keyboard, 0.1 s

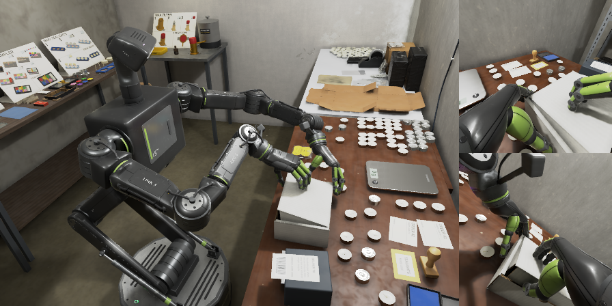R 159 660 837, 26 96 -8, 91 -27 -31, 56, tips 15 10 124, 21 79 125, 4 83 125, -13 76 122, -28 76 109. L 249 700 863, -39 79 -48, -78 -1 62, 96, tips 15 12 123, 21 -106 124, 4 -106 125, -13 -107 121, -28 -104 102. Base. Camera 761, -4 54 84, 100 8 0

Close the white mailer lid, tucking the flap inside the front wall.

R> a1 w1 x15 thumb 0 -1 1 index 0 1 0 ring 0 1 0 little 0 1 0
